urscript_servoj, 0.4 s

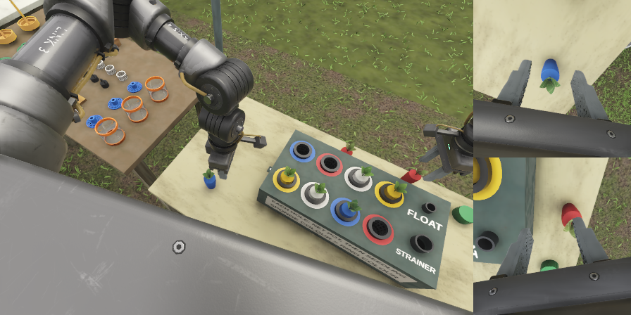R joints 94 43 -121 83 -62 7 35, 551 -407 149, -1 0 -100, 99 10 -1, 51. L joints 92 17 -117 125 -66 -13 107, 379 137 153, 0 0 -100, -100 -4 0, 51. Torso joints 834. Base. Camera 112 20 725, 46 15 -87, 31 -95 0
servoj([1.6466, 0.7575, -2.1205, 1.4523, -1.0862, 0.1179, 0.6062]) # right
rq_move(137) # right
servoj([1.6111, 0.2880, -2.0447, 2.1749, -1.1601, -0.2243, 1.8730]) # left
rq_move(137) # left
set_torso([0.834])
set_base([0.000, 0.000, 0.0000])

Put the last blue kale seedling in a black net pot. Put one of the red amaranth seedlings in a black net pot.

servoj([1.5627, 0.6997, -2.1365, 1.2016, -1.0230, 0.1957, 0.5034]) # right
servoj([1.5354, 0.4334, -2.1052, 2.1972, -1.1309, -0.3375, 1.7394]) # left
set_base([0.000, 0.000, -0.0001])
